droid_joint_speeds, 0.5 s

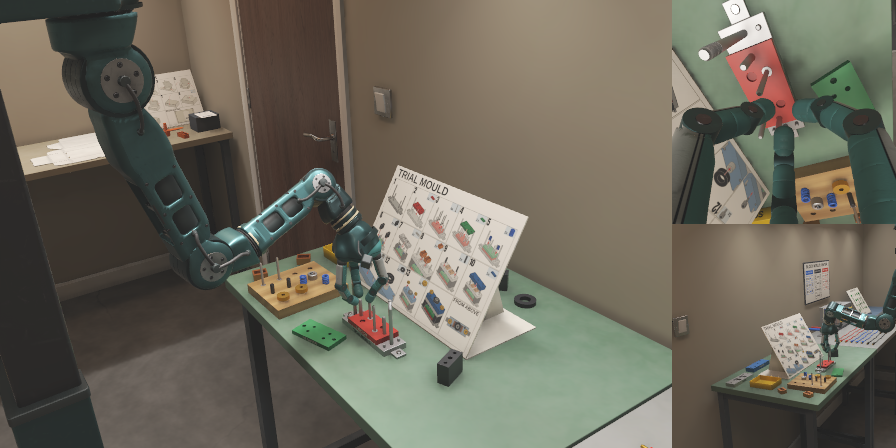R joints -5 10 100 -34 -86 -127, 479 -28 105, 2 -1 -100, -61 80 -2, 18, tips 0 -17 152, 15 9 152, -14 8 152. Torso joints 831. Base. Camera -147 -954 746, 49 78 -39, 83 -55 -7

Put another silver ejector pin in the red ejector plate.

[-0.58, -0.03, 0.13, -0.06, -0.24, 0.12, 0.88, 0.000, 0.000, 0.000, 0.000, 0.000, 0.000, 0.000, 0.000, 0.000, 0.000, 0.000, 0.000, 0.000]
